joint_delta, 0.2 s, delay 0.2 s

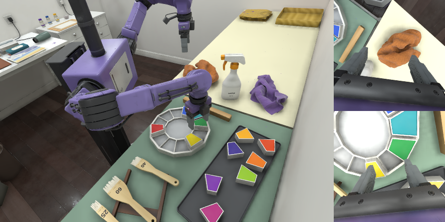R joints 126 37 54 103 90 87 -105, 496 -162 958, 0 0 -100, 73 68 0, 67. L joints 158 48 48 111 96 111 -169, 412 218 1124, 0 0 -100, 0 100 0, 94. Torso joints 707. Base. Camera 525 -686 1534, -21 70 -69, 98 17 -12

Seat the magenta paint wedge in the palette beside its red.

R546635408449461538305500 L500499500500500500500500 B500500500
